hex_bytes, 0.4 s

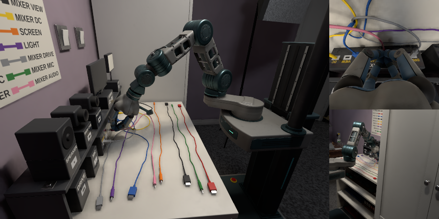R -211 364 646, -51 86 0, -60 -36 -72, 1, tips 0 -11 159, 11 0 159, 0 9 158, -8 0 159. Base. Camera 430, 0 40 92, 100 -1 0

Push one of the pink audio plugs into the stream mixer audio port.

7E18278177F98047FFFFF80086579B77B80074D80077F75088780074A800800800
